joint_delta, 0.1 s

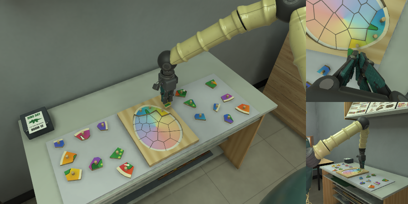R joints 131 31 27 100 -55 -53 -34, 767 -261 98, 0 -1 -100, 95 -32 0, 5. Torso joints 519. Camera 215 369 944, 50 -48 -72, -71 -70 -2

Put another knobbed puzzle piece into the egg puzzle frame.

R466486551496477492354501
